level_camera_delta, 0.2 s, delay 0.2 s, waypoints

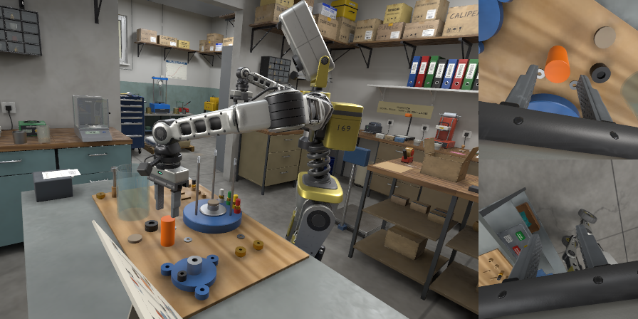R 16 150 1491, 0 100 0, 88 0 47, 47. L -165 336 674, 0 100 0, -80 0 60, 52. Base. Camera 1301, 2 26 96, 100 -9 0

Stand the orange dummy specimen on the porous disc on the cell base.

R500500499 L501504499500501500500 B500500500
